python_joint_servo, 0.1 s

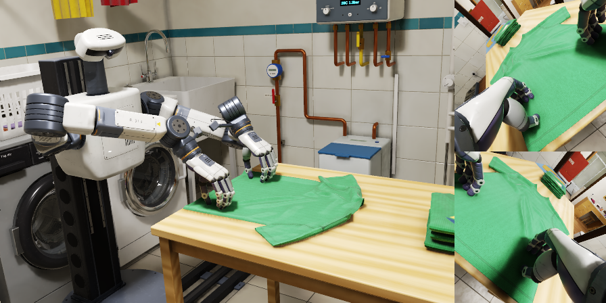R joints 117 35 -119 105 72 -54 69, 593 -110 816, 0 0 -100, 99 17 0, 34, tips 15 22 124, 21 71 125, 4 72 125, -13 72 122, -28 74 109. L joints 64 30 -50 105 44 -94 44, 594 106 817, 0 0 -100, -98 18 0, 36, tips 15 -21 124, 21 -72 126, 4 -72 125, -13 -73 121, -27 -75 109. Torso joints 480. Base. Camera 1318 -1086 1314, -55 79 -28, 83 55 -7
right.servo_j([2.036, 0.608, -2.079, 1.839, 1.258, -0.938, 1.207])
right.gripper.move(0.034)
right.move_thumb(0.015, 0.022, 0.124)
right.move_index(0.021, 0.071, 0.125)
right.move_middle(0.004, 0.072, 0.125)
right.move_ring(-0.013, 0.072, 0.122)
right.move_little(-0.028, 0.074, 0.109)
left.servo_j([1.114, 0.516, -0.872, 1.830, 0.765, -1.647, 0.760])
left.gripper.move(0.036)
left.move_thumb(0.015, -0.021, 0.124)
left.move_index(0.021, -0.072, 0.126)
left.move_middle(0.004, -0.072, 0.125)
left.move_ring(-0.013, -0.073, 0.121)
left.move_little(-0.027, -0.075, 0.109)
torso.move(0.480)
base.move(0.000, 0.000, 0.000)

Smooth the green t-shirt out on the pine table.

right.servo_j([2.035, 0.609, -2.079, 1.846, 1.254, -0.940, 1.214])
right.move_index(0.020, 0.071, 0.125)
left.servo_j([1.108, 0.519, -0.872, 1.837, 0.764, -1.648, 0.763])
left.gripper.move(0.037)
left.move_thumb(0.016, -0.021, 0.124)
left.move_index(0.020, -0.072, 0.126)
